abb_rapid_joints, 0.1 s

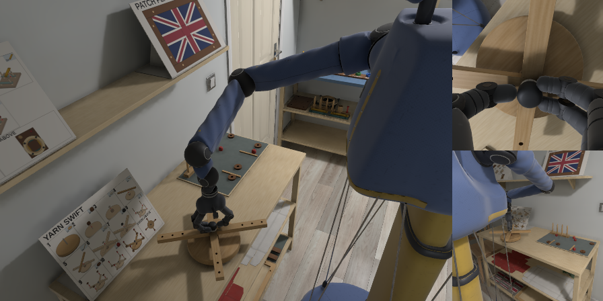R joints 71 7 -98 91 -80 -19 146, 627 149 100, -1 -1 -100, 88 48 -1, 26, tips 0 -26 158, 15 21 159, -15 25 160. Torso joints 943. Base. Camera 282 994 1112, 25 -78 -58, -96 -28 -4
MoveAbsJ [70.9,6.8,-98.2,91.3,-80.4,-19.1,145.6], vmax, fine, tool0;
g_MoveTo 25.9;
Set_thumb [0.0,-25.5,157.6];
Set_index [15.2,20.8,159.2];
Set_middle [-15.2,25.0,159.9];
Set_torso [942.6];
Set_base [0.0,0.0,0.0];

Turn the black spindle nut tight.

MoveAbsJ [70.7,6.9,-97.7,91.4,-80.9,-19.4,138.8], vmax, fine, tool0;
g_MoveTo 34.9;
Set_thumb [0.0,-28.8,158.1];
Set_index [15.2,28.3,159.7];
Set_middle [-15.2,29.0,160.0];
Set_torso [941.5];
